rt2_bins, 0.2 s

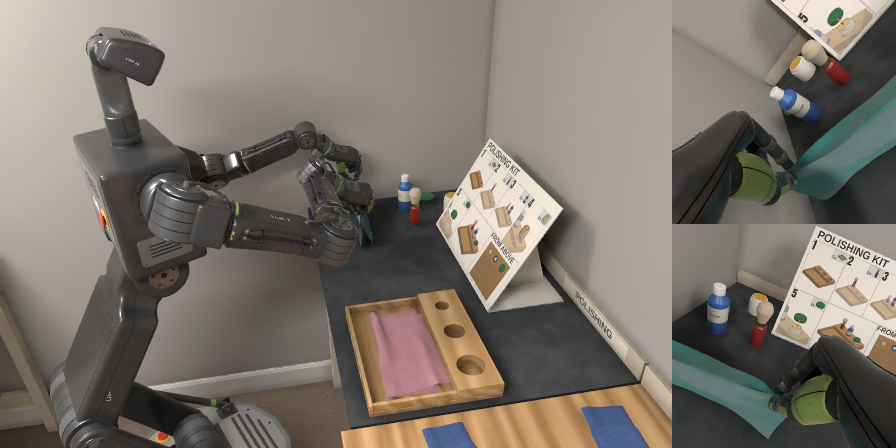R 587 -6 116, 27 22 -94, 89 -43 15, 0, tips 16 37 126, 16 52 126, 7 44 68, -10 42 60, -22 40 54. L 675 170 117, 24 16 -96, -89 43 -15, 0, tips 14 -37 125, 16 -53 125, 6 -44 68, -10 -41 60, -22 -41 55. Base. Camera -169 -1142 880, 44 74 -51, 84 -54 -7

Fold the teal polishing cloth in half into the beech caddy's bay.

0 123 113 145 123 117 147 255 129 129 128 128 127 128 128 128 128 128 128 128 128 128 128 109 117 145 123 117 146 255 129 127 127 129 129 128 128 128 128 128 128 128 128 128 128 128 128 128
